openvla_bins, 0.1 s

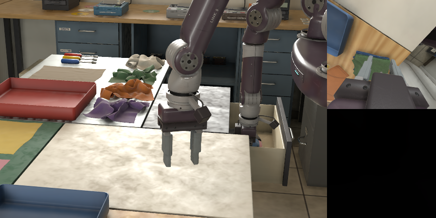R 293 161 1828, 0 91 42, 12 -42 90, 55. L 38 106 1113, -2 94 34, 97 -6 22, 50. Base. Camera 1456, 2 -94 -34

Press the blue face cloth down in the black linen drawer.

128 127 130 128 128 128 175 128 128 128 128 128 128 136 128 128 128
